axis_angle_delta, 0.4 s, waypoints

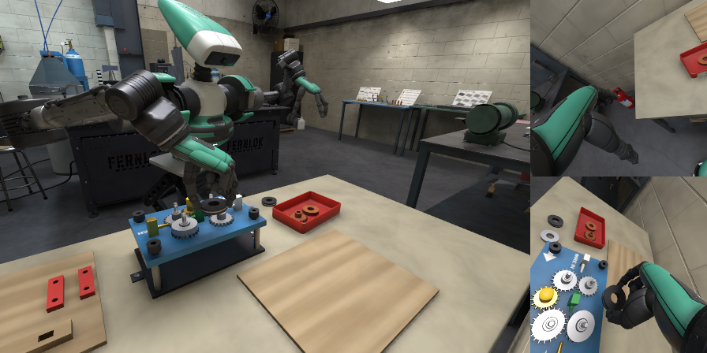R 437 -416 158, 1 0 -100, 69 72 1, 27, tips 15 18 124, 15 75 125, 6 45 62, -10 43 56, -22 42 51. L 379 228 252, 1 0 -100, -100 0 -1, 96, tips 15 12 123, 21 -106 124, 4 -106 125, -13 -107 122, -28 -104 102. Base. Camera 728 -752 383, -44 82 -36, 87 49 3

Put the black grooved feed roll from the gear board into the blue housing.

right position: -9.0 -0.3 -0.3; rotation: 0.02 0.05 1.00 12.2; gripper: 1.2; thumb: 0.2 1.8 -0.3; index: 0.2 -1.7 -0.3; middle: 0.0 0.0 0.0; ring: 0.0 0.0 0.0; little: 0.1 -0.1 0.0
left rotation: 0.44 -0.90 -0.03 0.1
